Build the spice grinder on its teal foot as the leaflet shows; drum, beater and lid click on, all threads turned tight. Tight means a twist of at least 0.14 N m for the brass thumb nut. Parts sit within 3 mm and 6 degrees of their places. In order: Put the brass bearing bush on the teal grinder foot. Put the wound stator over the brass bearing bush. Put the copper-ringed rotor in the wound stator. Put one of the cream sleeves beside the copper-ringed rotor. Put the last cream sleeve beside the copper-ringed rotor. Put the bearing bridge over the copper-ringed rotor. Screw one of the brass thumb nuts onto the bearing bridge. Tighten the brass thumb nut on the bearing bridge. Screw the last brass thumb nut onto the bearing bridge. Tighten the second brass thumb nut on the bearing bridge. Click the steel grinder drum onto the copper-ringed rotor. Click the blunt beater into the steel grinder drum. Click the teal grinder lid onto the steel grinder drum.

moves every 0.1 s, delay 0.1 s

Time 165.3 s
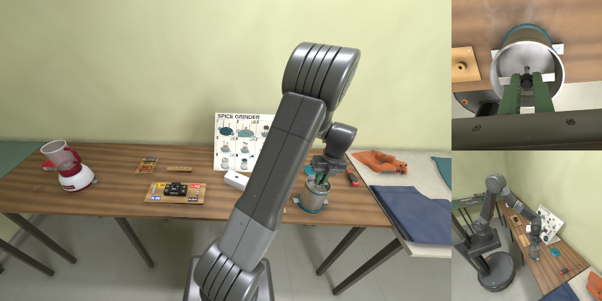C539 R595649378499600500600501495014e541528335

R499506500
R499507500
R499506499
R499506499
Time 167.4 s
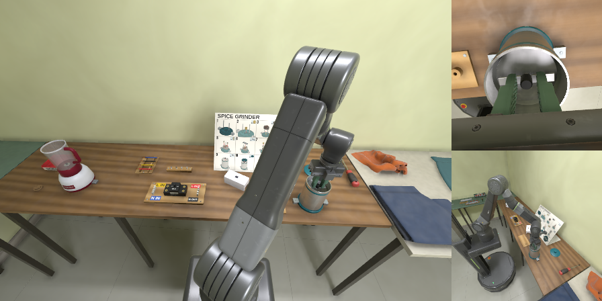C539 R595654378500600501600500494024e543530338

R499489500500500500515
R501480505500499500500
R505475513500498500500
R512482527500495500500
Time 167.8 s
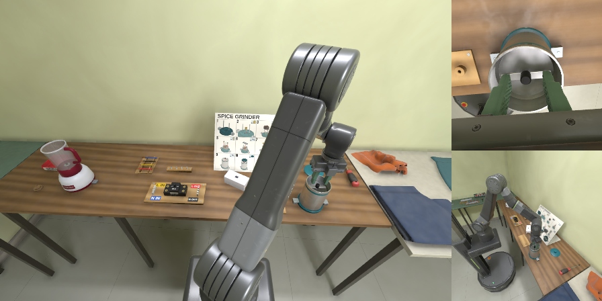C539 R596648380500600501600500495039e542528336

R518494540499493500500
R520505547499492500500
R520512546500492500500
R519519544500493500500
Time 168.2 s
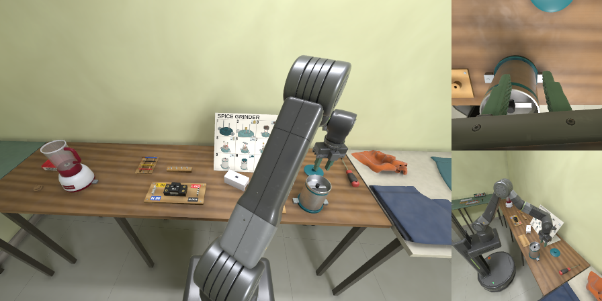C539 R604647397500600500600500506039e545535344

R518524542501493500500
R517526540501493500500
R517525538501493499500
R515522533501494499500
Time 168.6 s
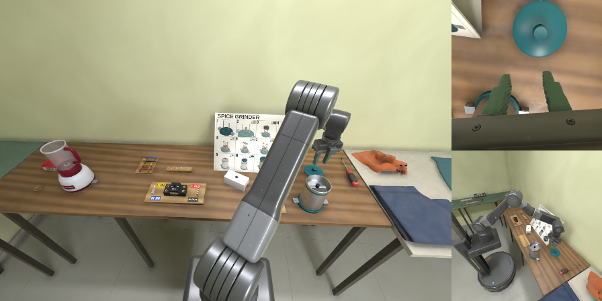C539 R612657416499600499599501516039e553552358

R511518526500496500500
R506515515500498500500
R502513506501499499500
R500506501
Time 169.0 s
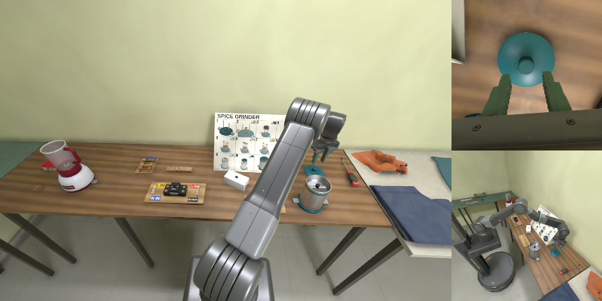C540 R616665425499600499598501522039e557567366

hold
R499499499
hold
R499500499
R498508498
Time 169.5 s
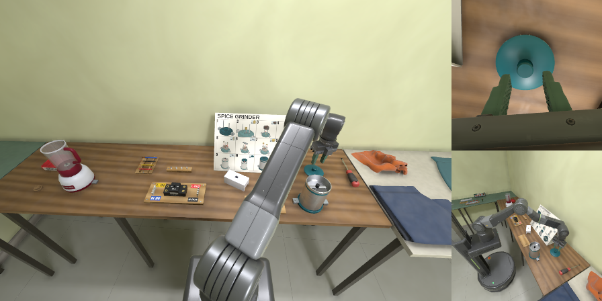C539 R617667426500600500598500522039e557568366

R498516497
R498521497
R498521498500499500500
R498518499
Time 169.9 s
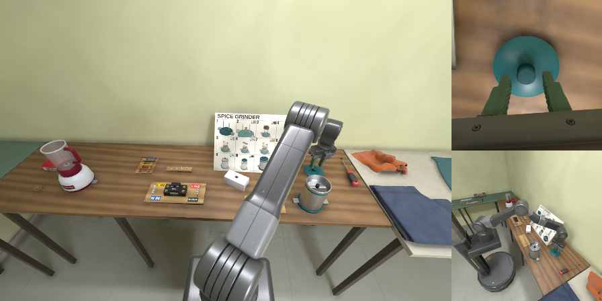C539 R616674425500600500598500522039e558570368

R499512499
R499506499
hold
hold
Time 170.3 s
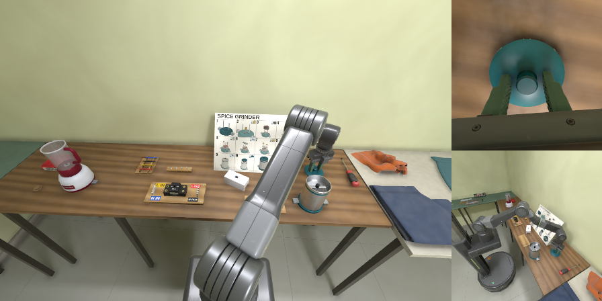C539 R616679425500600500597500523039e558574369

R499499499500500500476
hold
hold
hold
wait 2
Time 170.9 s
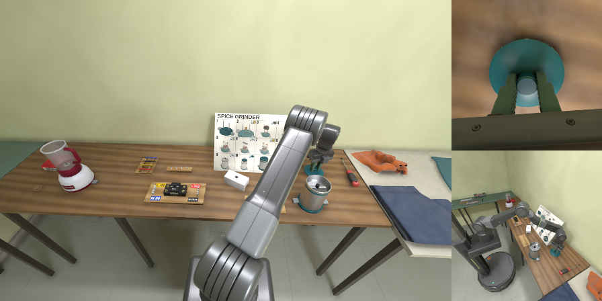C539 R616679425500600500597500523024e558574369

R499498499
R499496499
R499492499
R499483499
R498472497
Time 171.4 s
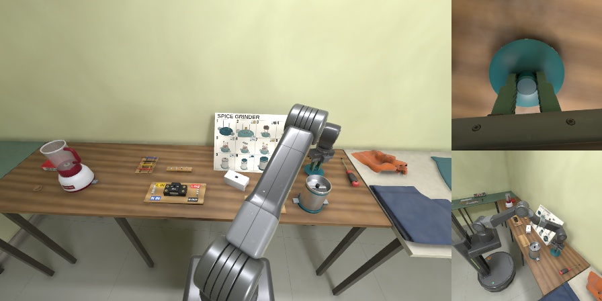C539 R616677425500600500597500523024e558573368

R495461490500502500500
R492455482500503500500
R489453475500504500500
R486455471500505500500
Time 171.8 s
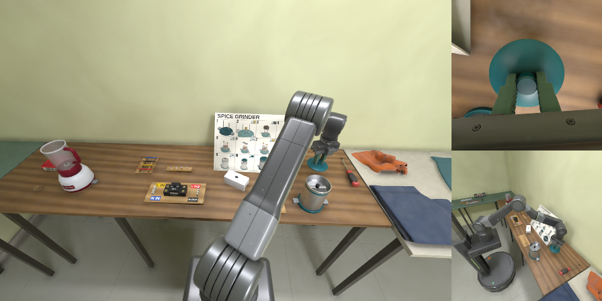C539 R614660420500600500598500520024e555561363

R485457468500505500500
R484461466500505500500
R482471460499506500500
R479483454499507501500
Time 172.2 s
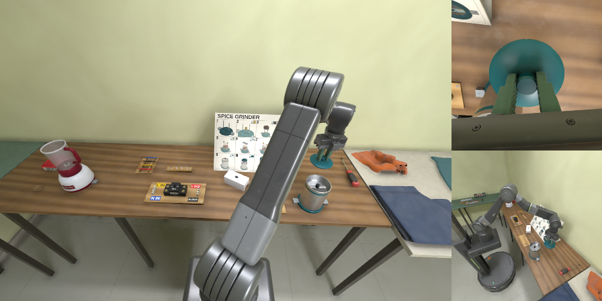C539 R607643406500600501599500512024e548542351

R478492452500508501500
R479496453500508500500
R481497458499507500500
R485499466499505500500
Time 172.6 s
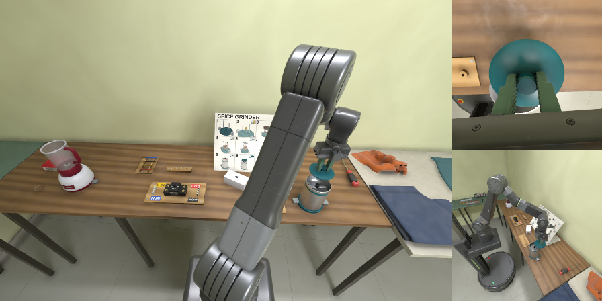C539 R599640386500600500600500500024e541529338

R490504479500503500500
R494508490
R497506496
hold
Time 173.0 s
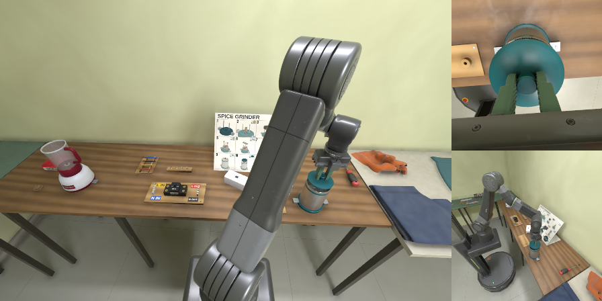C539 R595642378500600500600500496024e539525332

hold
hold
R499503500
R500507499
R500508499
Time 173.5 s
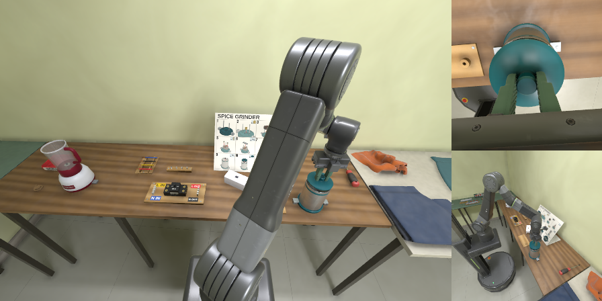C539 R595643378500600500600500496024e539525333

R499507499
R498507499
R499508499
R499508499
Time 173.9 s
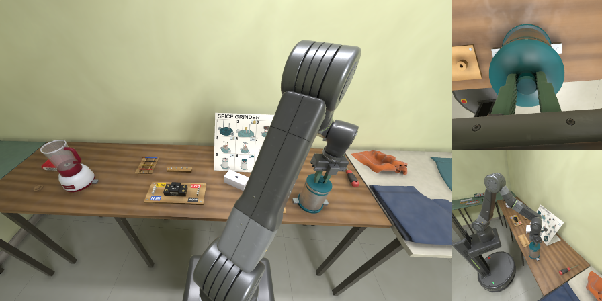C539 R596646378500600500600500496024e541527335

R499511499
R499514499
R499515499
R499516499
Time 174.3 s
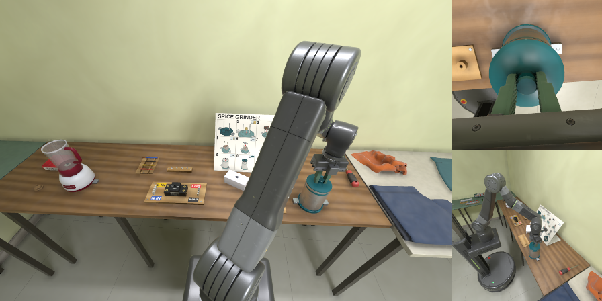C539 R596647378500600500600500496024e542527336

R499515499
R499511499
R499506499
R499501499
R499498499
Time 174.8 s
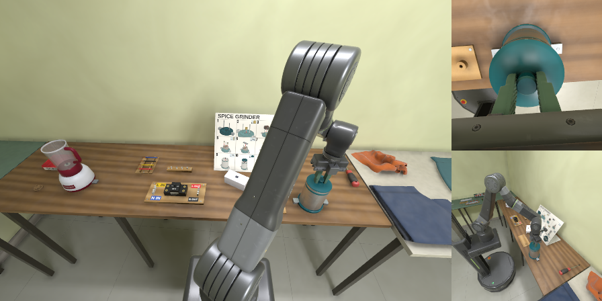C539 R596647378500600500600500496024e541527335

R499497499
hold
hold
R499497499500500500513
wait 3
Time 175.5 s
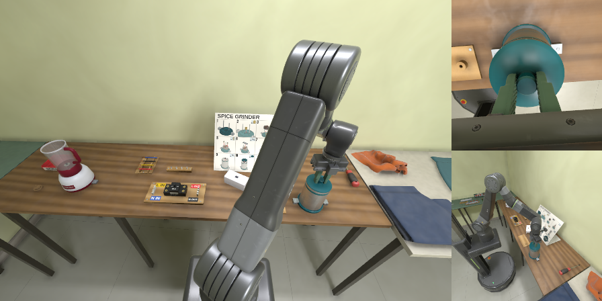C539 R595647377500600500600500496024e540527334

hold
hold
R499496499
R499489499
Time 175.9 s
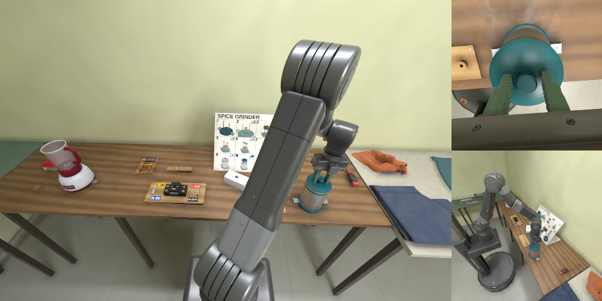C539 R595646378500600500600500496037e540526334

R498481498500500500540
R495474496500500500540
R490471491500500500540
R483473483500500500540
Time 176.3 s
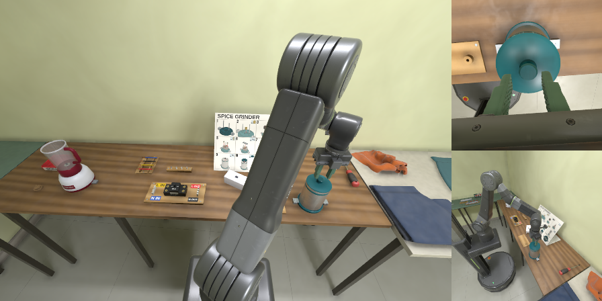C539 R594637376500600500600500496037e537523330

R480477480500500500540
R481482482500500500540
R485487486500500500537
R490491490
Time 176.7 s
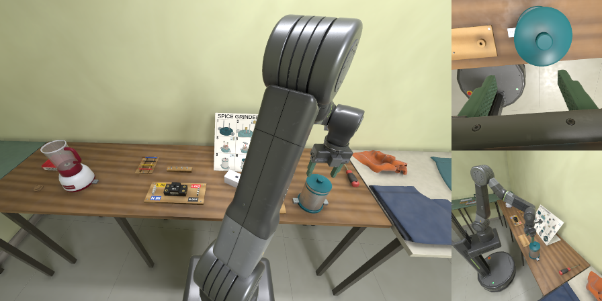C539 R587628369500600500600500496077e529517321

R494494494
hold
hold
hold
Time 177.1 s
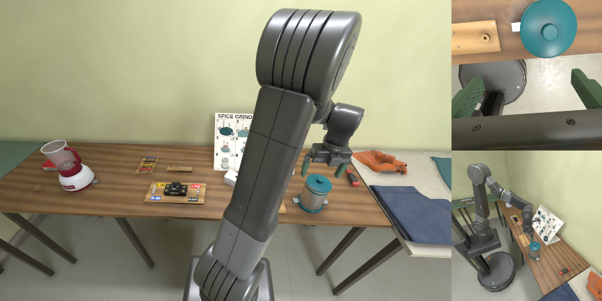C539 R585626367500600500600500496110e526515318

hold
hold
hold
hold
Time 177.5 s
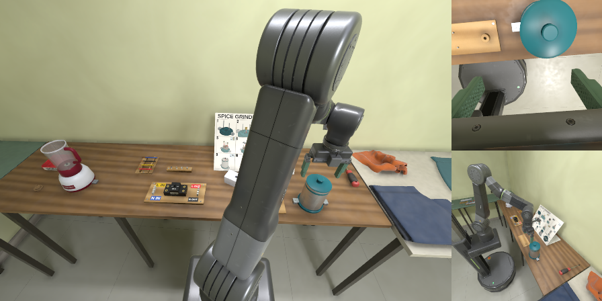C539 R585626367500600500600500496110e527515318

hold
hold
hold
hold
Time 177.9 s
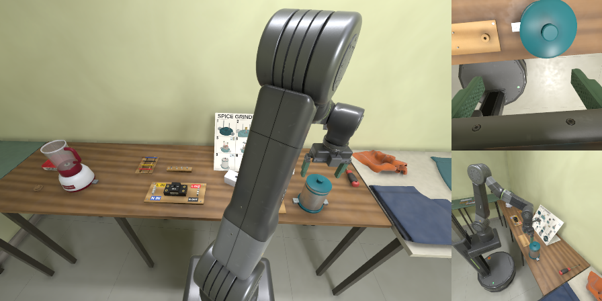C539 R585626367500600500600500496110e527515318

done
